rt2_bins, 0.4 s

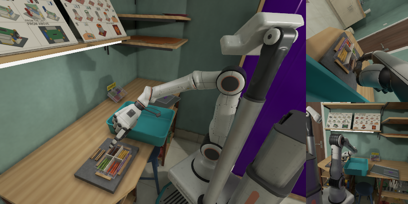R 433 353 69, 35 33 -88, -45 88 15, 0, tips 46 111 134, 41 156 172, 8 57 91, -14 54 84, -31 53 78. Base. Camera -177 585 652, 69 -52 -49, -58 -81 4

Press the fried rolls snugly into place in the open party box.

0 127 127 112 129 126 128 255 128 128 128 128 128 128 128 128 128 128 128 128 128 128 128 128 128 128
